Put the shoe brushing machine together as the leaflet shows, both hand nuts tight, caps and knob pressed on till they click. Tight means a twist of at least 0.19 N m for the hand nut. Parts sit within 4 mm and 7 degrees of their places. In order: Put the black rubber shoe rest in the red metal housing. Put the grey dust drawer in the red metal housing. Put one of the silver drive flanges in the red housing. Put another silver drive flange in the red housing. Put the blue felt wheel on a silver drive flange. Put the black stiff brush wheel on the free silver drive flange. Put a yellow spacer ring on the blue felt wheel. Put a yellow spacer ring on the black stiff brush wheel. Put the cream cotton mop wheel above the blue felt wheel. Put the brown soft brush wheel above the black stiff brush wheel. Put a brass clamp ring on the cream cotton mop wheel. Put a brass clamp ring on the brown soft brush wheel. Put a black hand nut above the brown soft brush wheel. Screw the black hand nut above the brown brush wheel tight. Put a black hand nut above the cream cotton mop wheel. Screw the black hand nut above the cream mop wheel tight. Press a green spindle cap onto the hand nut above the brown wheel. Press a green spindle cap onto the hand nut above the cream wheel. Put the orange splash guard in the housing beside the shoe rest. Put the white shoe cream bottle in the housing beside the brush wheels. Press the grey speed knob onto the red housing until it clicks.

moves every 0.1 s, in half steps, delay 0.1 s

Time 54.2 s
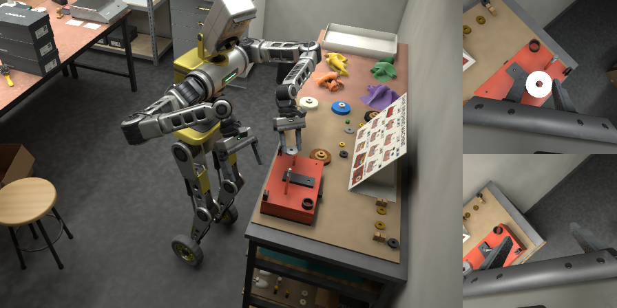C542 R522722472538582457426500433110e434702497 L564748524515582445403500475046e586697619

L481500475
hold
hold
hold
L506500485
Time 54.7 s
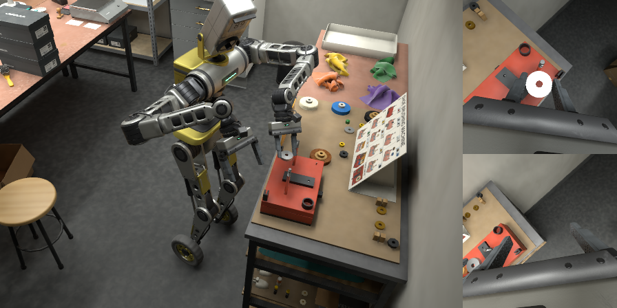C542 R523722472538582457426500433110e434702497 L561748520513582444403500477046e585698616

L510502468
L508502460
L508500460499500502500
L509500462
L507502468
